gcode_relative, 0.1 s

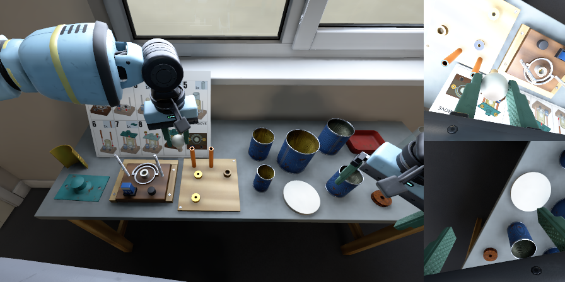R 392 -296 206, 1 1 -100, 70 71 1, 110. L 512 132 200, 1 0 -100, -30 95 -1, 33. Base. Head 6 50. Camera 199 8 583, 64 7 -77, 11 -99 0

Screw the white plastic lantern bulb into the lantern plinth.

T2 G91 G1 X-4.0 Y19.1 Z1.8 A0.0 B-0.4 C1.8 S28.1
